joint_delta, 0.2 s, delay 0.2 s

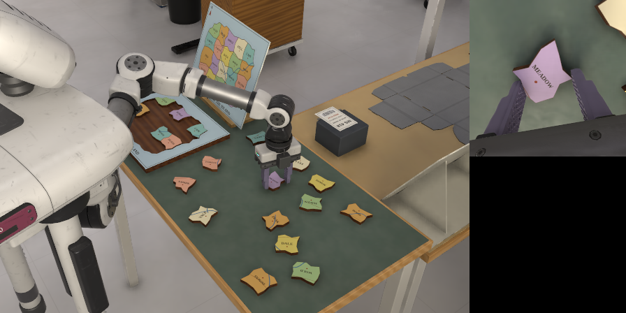R joints -36 106 100 103 76 77 -126, 729 -128 18, 0 0 -100, 88 -47 0, 53. Torso joints 574. Base. Camera -172 -760 973, 59 51 -62, 65 -76 -1

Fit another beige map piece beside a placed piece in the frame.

R465526466507470525529491 B500500500
